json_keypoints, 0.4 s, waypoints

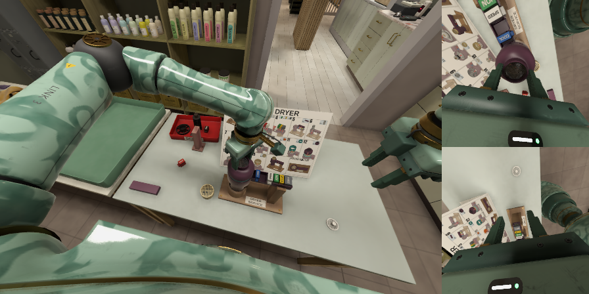R 357 -303 335, -1 1 -100, -100 2 1, 48. L 388 2 238, 0 0 -100, -78 63 -1, 51. Base. Head 12 52. Camera 121 16 644, 60 13 -79, 21 -98 0
{"right": {"points": [358.6, -304.2, 455.0, 391.1, -303.4, 334.5, 323.0, -302.1, 335.5]}, "left": {"points": [388.0, 2.8, 357.6, 361.1, 24.6, 237.4, 415.8, -20.0, 237.8]}, "base": [0.0, 0.0, 0.000], "head": [0.210, 0.908]}

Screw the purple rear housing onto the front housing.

{"right": {"points": [358.6, -304.1, 455.1, 391.1, -303.3, 334.7, 323.0, -302.1, 335.6]}, "left": {"points": [387.6, 2.5, 352.9, 364.6, 21.1, 232.7, 411.8, -17.3, 233.1]}, "head": [0.208, 0.907]}
